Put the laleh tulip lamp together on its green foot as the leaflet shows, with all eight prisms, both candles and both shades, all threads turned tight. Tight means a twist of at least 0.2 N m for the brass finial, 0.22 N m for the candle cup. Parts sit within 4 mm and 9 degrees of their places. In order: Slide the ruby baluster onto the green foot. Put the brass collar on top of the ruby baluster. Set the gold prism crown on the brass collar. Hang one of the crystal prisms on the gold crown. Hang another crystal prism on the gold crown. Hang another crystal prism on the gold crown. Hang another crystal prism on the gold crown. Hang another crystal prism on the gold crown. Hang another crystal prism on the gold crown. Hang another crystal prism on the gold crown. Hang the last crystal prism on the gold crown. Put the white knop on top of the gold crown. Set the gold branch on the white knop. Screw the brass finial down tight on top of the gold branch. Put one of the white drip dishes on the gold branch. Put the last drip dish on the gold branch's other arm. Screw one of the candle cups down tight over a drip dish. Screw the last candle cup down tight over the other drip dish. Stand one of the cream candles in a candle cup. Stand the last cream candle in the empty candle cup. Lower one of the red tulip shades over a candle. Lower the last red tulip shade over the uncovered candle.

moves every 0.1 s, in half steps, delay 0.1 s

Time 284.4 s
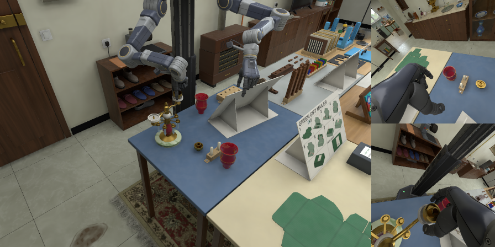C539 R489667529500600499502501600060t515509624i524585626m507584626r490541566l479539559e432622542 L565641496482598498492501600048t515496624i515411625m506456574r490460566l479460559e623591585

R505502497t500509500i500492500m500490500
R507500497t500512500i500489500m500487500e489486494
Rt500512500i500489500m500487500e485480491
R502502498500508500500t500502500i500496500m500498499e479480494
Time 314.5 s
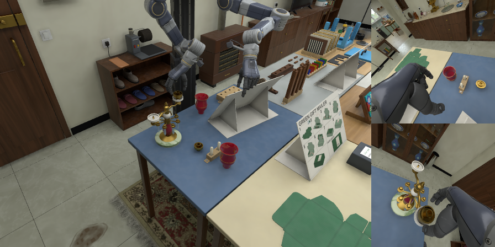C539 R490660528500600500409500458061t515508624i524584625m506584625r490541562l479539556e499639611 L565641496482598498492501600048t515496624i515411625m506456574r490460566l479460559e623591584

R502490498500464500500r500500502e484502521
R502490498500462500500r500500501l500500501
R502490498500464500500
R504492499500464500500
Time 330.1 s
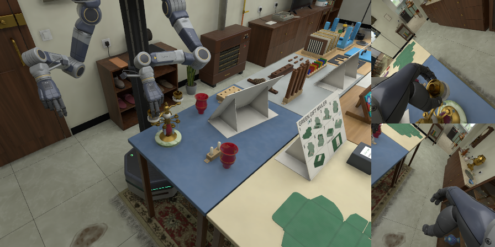C539 R364651468501600499556499417060t515509624i524584625m506584625r490540566l479539559e355641550 L461664484501600500455500589042t515481624i524424626m506424625r490458556l478458551e523628541

L504514496
L502510498
L502506498
hold
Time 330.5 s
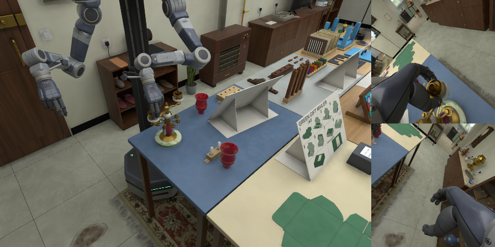C539 R364651468501600499556499417060t515509624i524584625m506584625r490540566l479539559e355641550 L462666484501600500454500589042t515481624i523424626m506424625r490458556l478458551e523628542

hold
L502506498502546502500e522484495
L504506498502590502500
L506506498500606502500e571452514
L504508500500606500500
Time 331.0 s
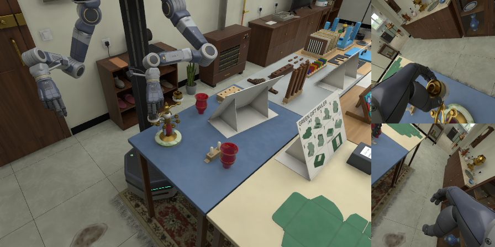C539 R364651468501600499556499417060t515509624i524584625m506584625r490540566l479539559e355641550 L462666484500600500496500600042t515481624i523424626m506424625r490458556l478458551e532625546

L504508500502598500500
L504508500504590500500e534420468
L504508500504584500500
L506508498502576500500
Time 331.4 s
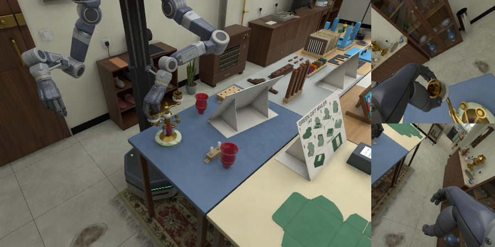C539 R364651468501600499556499417060t515509624i524584625m506584625r490540566l479539559e355641550 L462666484501600500557500582042t515481624i523424626m506424625r490458556l478458551e546610547

L506508498502572500500
L506508498504572500500
L506508496504576500500
L506508496502580500500
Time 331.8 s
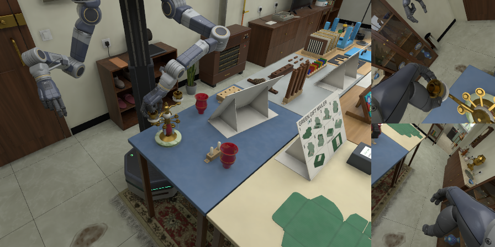C539 R364651468501600499556499417060t515509624i524584625m506584625r490540566l479539559e355641550 L462666484500600499594500533042t515481624i523423626m506424625r490458556l478458551e546603542

L506508498502588498500
L506508496502600498500e428478424
L506508496502608498500e413466415
L504508494502608498500e398466420
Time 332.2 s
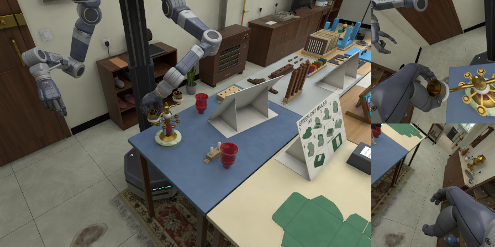C539 R364651468501600499556499417060t515509624i524584625m506584625r490540566l479539559e355641550 L462666484499600499593500464042t515481624i523424626m506424625r490458556l478458551e536605532

L504508494502608496500e388466429
L504508494502608496500e383464441
L504506494502576498500
L504506496502532498500
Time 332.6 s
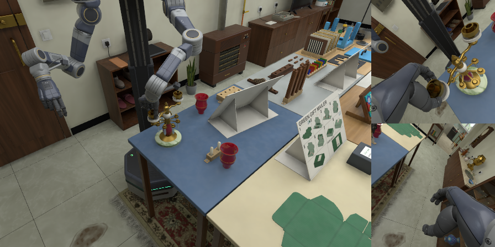C539 R364651468501600499556499417060t515509624i524584625m506584625r490540566l479539559e355641550 L462666483499600500541500409042t515481624i523424626m506424625r490458556l478458551e514599518

L506506496
hold
L504504496500500500500
hold
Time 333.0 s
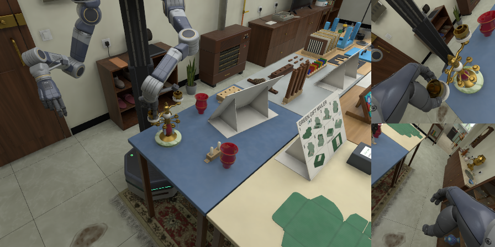C539 R364651468501600499556499417060t515509624i524584625m506584625r490540566l479539559e355641550 L462666483499600500535500406042t515481624i523424626m506424625r490458556l478458551e510598516

hold
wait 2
L504504496500500500500
hold
hold
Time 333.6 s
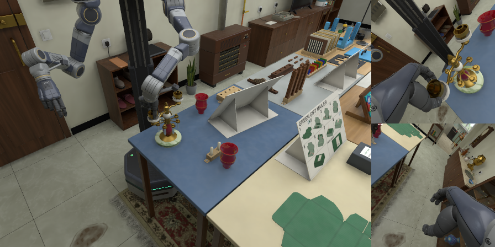C539 R364651468501600499556499417060t515509624i524584625m506584625r490540566l479539559e355641550 L462666484499600499535500406042t515481624i523424626m506424625r490458556l478458551e511598516

hold
L504506494502500498500t501491499i500505499m500504499r500499500
L504508494502500496500t500498500i500501500m500501500r500499500
Lt500501500i500499500m500499500r500501500
L504508494500492498500t500502500i500497500m500497500r500501500
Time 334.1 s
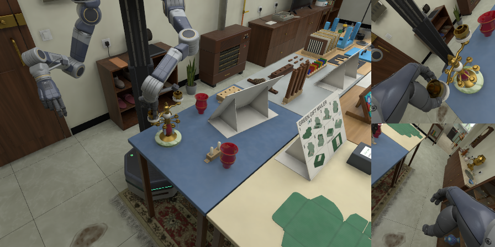C539 R364651468501600499556499417060t515509624i524584625m506584625r490540566l479539559e355641550 L462666484499600500535500406043t514482624i524423625m506424625r490457556l478458551e510598516

L504508494500456498500t500503500i500496500m500496500
L502506496500418500500t501507500i500494500m500494500r500500501l500501501e576512531
L502504496500400502500t501508500i500495500m500494500r500502503
L502502496500396502500t501506500m500496500r500501506l501502505e593514554
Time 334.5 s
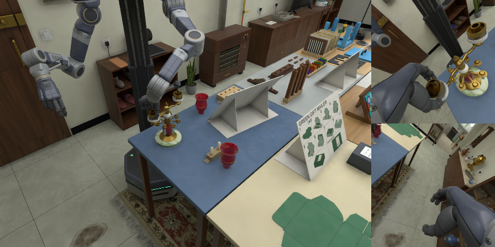C539 R364651468501600499556499417060t515509624i524584625m506584625r490540566l479539559e355641550 L462667483501600500563499422051t514485624i524419626m506419625r490458556l478458551e519600520

L502502496500396502500r500501504l501501503
L500502498500398502500r500500503l501501506e575504558
L498502496500406502500r500500502
L500504496500414502500r500500502l500501504
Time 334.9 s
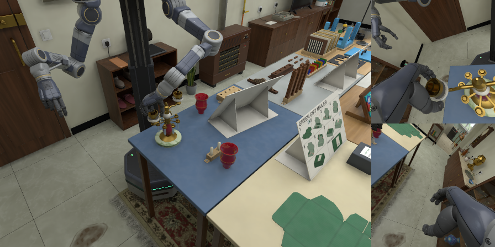C539 R364651468501600499556499417060t515509624i524584625m506584625r490540566l479539559e355641550 L463667484501600500599499490060t515491624i524416626m506415625r490460561l479460555e538605534

L502504496500420500500m501500500r500500502l500500502
L504504496500424500500r500500502l500500501e517490515
L502504496500428502500r500500502e501528520
L502502496500426502500r500500502
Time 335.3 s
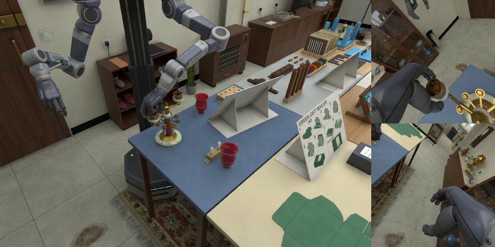C539 R364651468501600499556499417060t515509624i524584625m506584625r490540566l479539559e355641550 L462667484502600500590498544061t515491624i524416626m506415625r490460564l479461559e547605543

L504502494500422500500
L504504494500418500500
L504504494500408498500
L504504494500400498500
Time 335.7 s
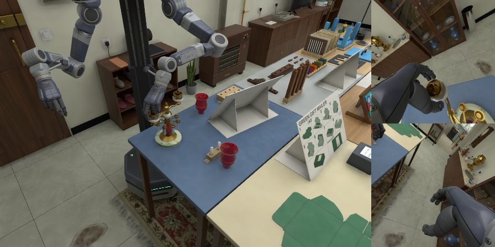C539 R364651468501600499556499417060t515509624i524584625m506584625r490540566l479539559e354641550 L462667484500600500545500589061t515491624i524416626m507415625r490460566l479461559e544616549

L504504494500396498500e398556458
L506506498502396498500
L506508500502396498500e388516431
L504510500502402498500e392500430
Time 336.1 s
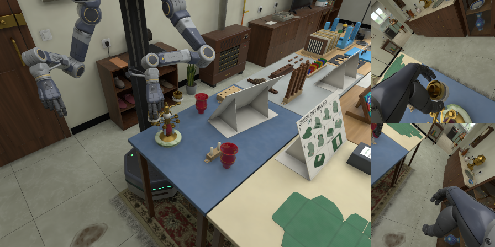C539 R364651468501600499556499417060t515509624i524584625m506584625r490540566l479539559e354641550 L462666483499600500470500595061t515491624i524416626m507415625r490460566l479461559e527629546

L504506500502426496500e409496445
L504506502502450498500
L504506500502462498500
L504506500502464498500
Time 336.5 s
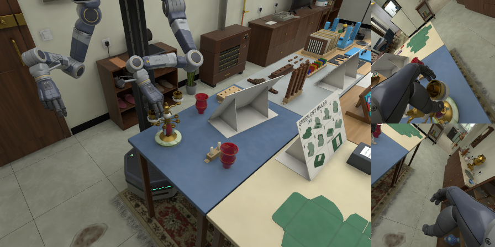C539 R364651468501600499556499417060t515509624i524584625m506584625r490540566l479539559e355641550 L462666484500600499423500564061t515491624i524416626m507415625r490460566l479461559e513630538

L500504498500464500500e459462450
L500506496502454500500e475408412
L506504494502436500500t500499500e464382402
L506502496500428500500e446402425
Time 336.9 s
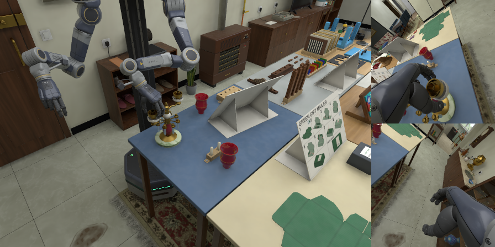C539 R364651468501600499556499417060t515509624i524584625m506584625r490540566l479539559e355641550 L461667484500600500407500537061t515491624i524416626m507415625r490460566l479461559e509622529

L504500498502452500500e450446459
L502502498502482500500
hold
L504504498
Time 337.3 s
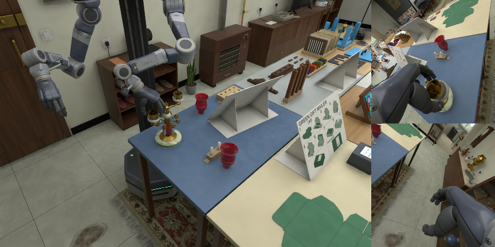C539 R364651468501600499556499417060t515509624i524584625m506584625r490540566l479539559e355641550 L462666484501600500400501503060t515491624i524416626m507415625r490460566l479461559e505609520

hold
hold
Lt500492500i500508500m500508500
L504504496500502500500t500488500i500512500m500512500
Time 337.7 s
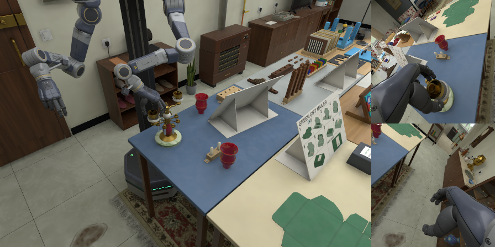C539 R364651468501600499556499417060t515509624i524584625m506584625r490540566l479539559e355641550 L462666484500600500400500503060t515491624i524416626m507415625r490460566l479461559e505609520

Lt500488500i500512500m500512500
L504502498500508500500t500498500i500506500m500505500
L504502498502544502500t500498499i500501499m500501499e500484492
L502504496502582502500t500491499i499504499m499503499r500500498l500500498
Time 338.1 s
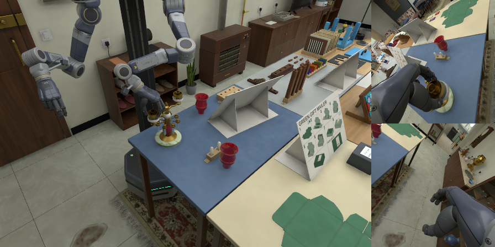C539 R364651468501600499556499417060t515509624i524584625m506584625r490540566l479539559e355641550 L462666484501600500400501506044t516484625i524425626m507425626r490460566l479461559e506609520

L502504496500600500500t500485497i499506498m499505498r500500497e540462494
L504504498500602500500t500484498i499507499m500506499l501500497
L504504498500602500500t499484497i499509499m500508498r500500497e552454503
L504504496500602500500r500500497l501499498
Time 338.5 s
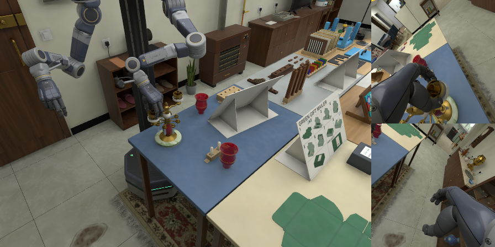C539 R364651468501600499556499417060t515509624i524584625m506584625r490540566l479539559e355641550 L462666484500600500428500569043t517483624i524425625m506425625r490460563l479461557e521603522

L504504496500602502500l501500498e555446515
L506504496502602502500r500500497l500500498
L506504496502602500500e537432512
L504506498502600500500r500500497l500500498e522416501
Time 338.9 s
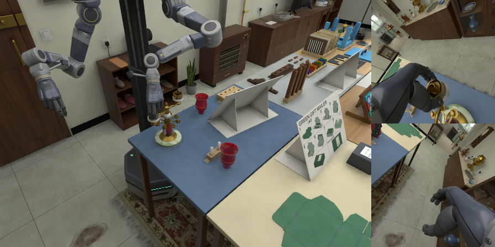C539 R364651468501600499556499417060t515509624i524584625m506584625r490540566l479539559e355641550 L462666484500600500498500600042t517482624i524425626m506425625r491460560l479460555e538592529

L504506498502588502500e497408486
L504508498502574502500t498486498i499510498r499499498l500499498
L504508496502564500500e419376449
L506508492502546500500e405390450
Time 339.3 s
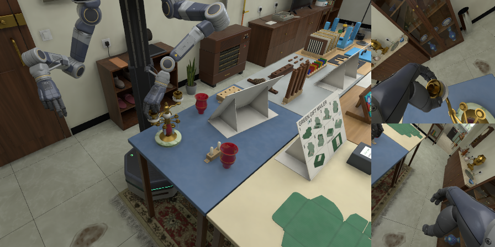C539 R364651468501600499556499417060t515509624i524584625m506584625r490540566l479539559e355641550 L462667484501600500561500579042t515481624i524425626m506424625r490460558l479460553e541573529

L507504488500524500500t500487498m500510498r500498499l500499499e430434472
L505502486500514502500
L505504490502514502500e468476492
L504504494502516500500e480486495
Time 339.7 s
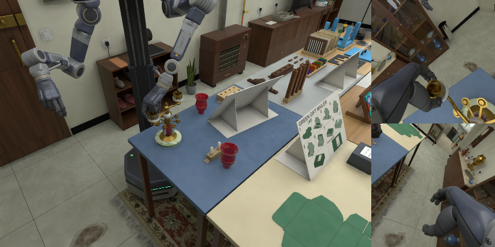C539 R364651468501600499556499417060t515509624i524584625m506584625r490540566l479539559e355641550 L462666484500600499579501562042t515482624i524425625m506424625r490458556l478459551e525555521

L504504494502514500500e490490497
L504504494500514500500
L504504494500514500500
L504504494500514500500e476482495
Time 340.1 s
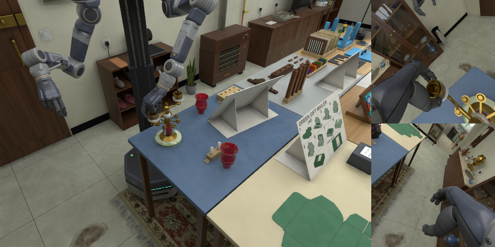C539 R364651468501600499556499417060t515509624i524584625m506584625r490540566l479539559e355641550 L462666484500600500586500551042t515481624i524425625m506424626r490458556l478459551e526556522

L504504494500514500500
L504504492502514502500
L504504492502514500500
L504504494500516500500
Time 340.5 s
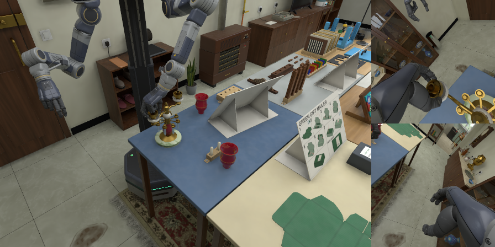C539 R364651468501600499556499417060t515509624i524584625m506584625r490540566l479539559e355641550 L462666484500600500591500541042t514481624i524425625m506424626r490458556l478459551e526558522

L502504494498544502500e477496489
L500504492500580502500e483524485
L500504492500598500500e481548481
L500504492500602498500e469562476
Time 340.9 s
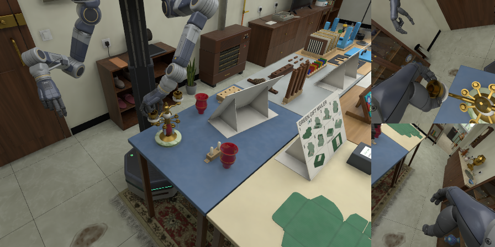C539 R364651468501600499556499417060t515509624i524584625m506584625r490540566l479539559e355641550 L462666484499600500600501506042t514482624i524425625m506424626r490458556l478459551e527563520

L502504492500602498500e452562471
Re497498514 L502506492500602498500e422540467
L502506492500602498500e398516464
L502506492502600498500
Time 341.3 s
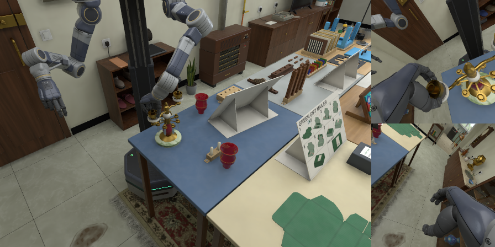C539 R364651468501600499556499417060t515509624i524584625m506584625r490540566l479539559e355641550 L462667484500600499575500434042t514482624i524426625m506425626r490458556l478459551e519579516

L502504494502566500500
L502504494500526500500
hold
hold
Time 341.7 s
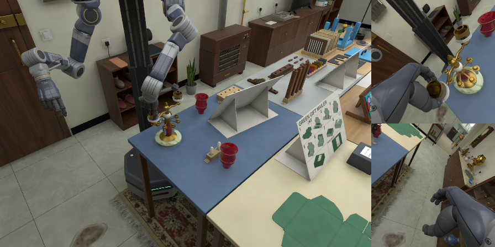C539 R364651468501600499556499417060t515509624i524584625m506584625r490540566l479539559e355641550 L462667484500600500534500406042t515483625i524426625m506425625r490458556l478459551e505583512

Lt501487498i499507499m501507498
Lt501495499i500503499m500503499
L500506494500498500500t501500500i500499500m500499500
L502506494500490500500t500502500i500498500m500498500
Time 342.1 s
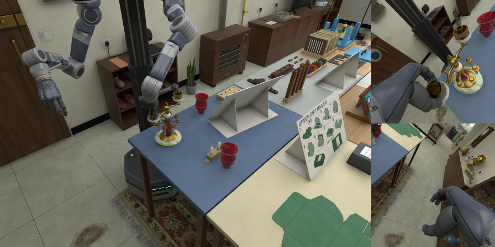C539 R364651468501600499556499417060t515509624i524584625m506584625r490540566l479539559e355641550 L462666484500600500534500406043t515483625i524426625m506425625r490458556l478459551e505583512

L502504494500456500500t500503500i500497500m500497500
L502504494500418500500t500504500i500496500m500496500
L502504494500400502500t500507500i500492500m500493500r500500503l500501501
L502502494500396502500t500505500m500494500r500501504l501502505
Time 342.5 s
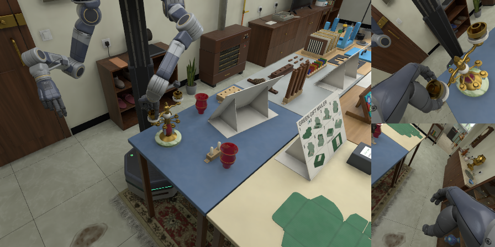C539 R364651468501600499556499417060t515509624i524584625m506584625r490540566l479539559e355641550 L462667484501600500563499422049t515486624i524422625m506422625r490458556l478459551e514581514

L502502496500396502500r500503505l500501504
L500502496500396502500r500501505l500501503
L500502496500396502500t501500500r500501505l500500502
L502502496500400502500r500499503
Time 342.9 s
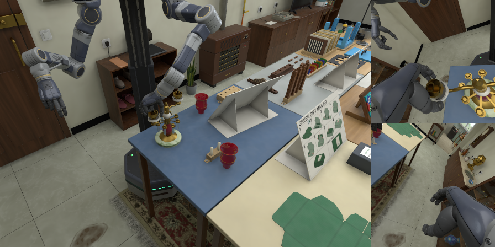C539 R364651468501600499556499417060t515509624i524584625m506584625r490540566l479539559e355641550 L462667484501600500599499490060t514491624i524416625m506416625r490460562l478460555e532575522

L504504496500414502500r500500502l501500502
L504504496500430502500r500500501
L502504496500440502500r500500501l500500502
L502502494498450500500e413424473
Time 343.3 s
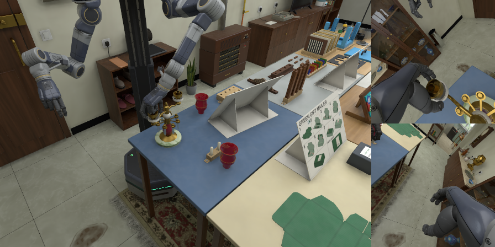C539 R364651468501600499556499417060t515509624i524584625m506584625r490540566l479539559e354641550 L462667484500600501585500553060t515491624i524416625m506416625r490460565l479460558e533562524

L504502494498462498500
L508506496500470498500e439458482
L504506496500474500500l501501501e447470485
L502506498502474500500
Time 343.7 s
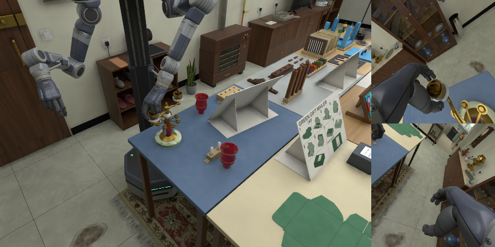C539 R364651468501600499556499417060t515509624i524584625m506584625r490540566l479539559e355641550 L462666484500600500564500577060t515491624i524416625m506416625r490460566l478460559e525556521

L500504498500474500500e451470487
L500504496500474500500
L500506496500468500500e459488486
L500504494500438500500e479520485
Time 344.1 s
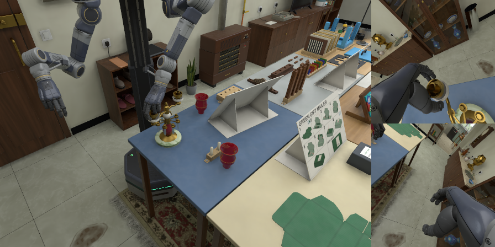C539 R364651468501600499556499417060t515509624i524584625m506584625r490540566l479539559e355641550 L462667484500600500547500589060t515491624i524416625m506416625r490460566l479461560e522555520

L502504498500410500500e493564482
L506506500502400500500e473578474
L506504498502398500500
L502504496500398500500
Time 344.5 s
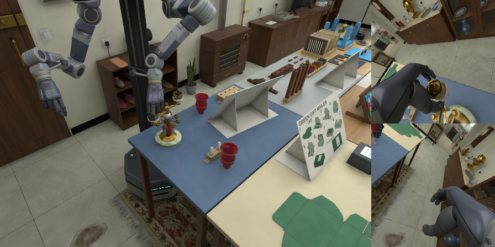C539 R364651468501600499556499417060t515509624i524584625m506584625r490540566l479539559e355641550 L462667484500600500488500599060t515491624i524416625m506416625r490460566l479461560e524568518

L498504496500398498500e406544466
L500504496500396498500
L500504496500396500500e411542481
L502504496500398500500e411528485
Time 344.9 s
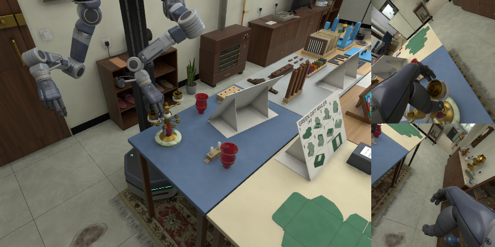C539 R364651468501600499556499417060t515509624i524584625m506584625r490540566l479539559e354642550 L462667484500600500422500562060t515491624i524416625m506416625r490460566l479461560e512580513

L502504498500408500500
L502504498500446500500
Le464498496
L502504496500498500500
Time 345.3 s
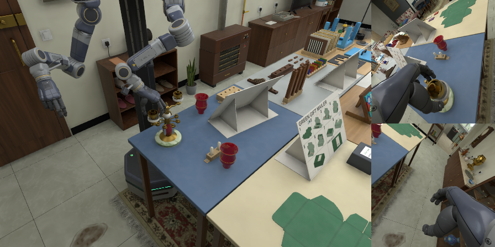C539 R364651468501600499556499417060t515509624i524584625m506584625r490540566l479539559e355641550 L462667484500600500400500504060t515491624i524416625m506416625r490460566l479461560e503586512

hold
hold
Lt500495500i500505500m500505500
L504502494t500488500i500512500m500512500
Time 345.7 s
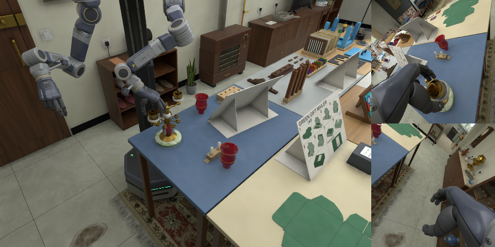C539 R364651468501600499556499417060t515509624i524584625m506584625r490540566l479539559e355641550 L462667484500600500400500503060t515491624i524416625m506416625r490460566l479461560e502586512

L504502494500502500500t500488500i500512500m500512500
L502504496500510500500t500489500i500511500m500510500
L502504496500544500500t500500499i499500500m500501500e488474495
L504504496500582502500t500494499i499502500m500503499r500500499l500499499
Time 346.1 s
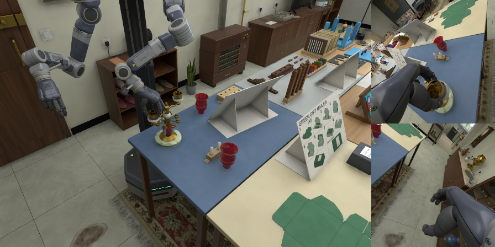C539 R364651468501600499556499417060t515509624i524584625m506584625r490540566l479539559e355641550 L462666484501600500401501511043t515484625i524426626m506425626r490460566l479461560e502586512

L504504498502600502500t501488498i499505499m500506498r500500497l500500497e516450499
L502504498500602500500t500484497i499507498m500507497
L502504496500602500500r500500497l501500497e526450508
Re497494516 L504504496500602500500t499484497i499509498m500509497r500500497l501499497e531448512
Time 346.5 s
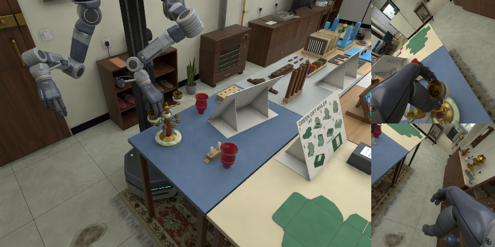C539 R364651468501600499556499417060t515509624i524584625m506584625r490540566l479539559e354642549 L462667484500600500435500576042t516483624i524426625m506426625r490460563l479461557e512577513

L504504496500600502500m500509498e545464519
L504504496502600502500r500500497l500500498e558482527
L504504498500598502500r500500497l500500498e558488531
L504504496500596502500e525462519
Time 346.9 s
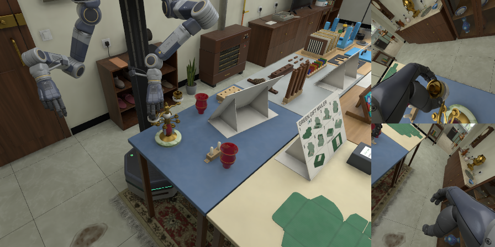C539 R364651468501600499556499417060t515509624i524584625m506584625r490540566l479539559e355641550 L462667484501600501507499600042t516482624i524425625m506426625r490460560l479460554e527570520

L504504496500596500500e482430501
L502506496500598500500t498486498i499510499r500499498l500499498
L504504496502586502500
L502504494502568504500e443454483
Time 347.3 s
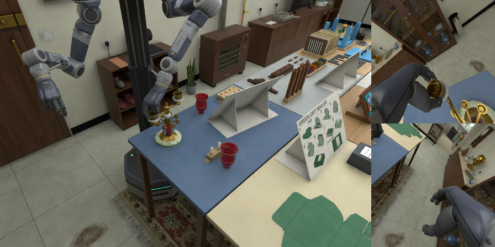C539 R364651468501600499556499417060t515509624i524584625m506584625r490540566l479539559e355641550 L462667484501600500572499569042t515482624i524425625m506425626r491459557l479460552e530560523

L502504494500560502500m500511497r499499499l500499499e463480488
L504504494500564500500e471492488
L502504494500582500500e475510485
L502504494502596500500r500498499e481532483
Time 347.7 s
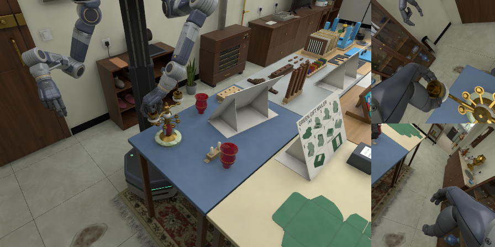C539 R364651468501600499556499417060t515509624i524584625m506584625r490540566l479539559e355641550 L462666484500600499597500525042t514482624i524426626m506425626r490458556l478459551e526558521

L502504494502602500500e477556479
L502504494500604500500e465566476
L504506492500602500500t501484497m501509497
Re495500512 L504506492500602498500e412532467
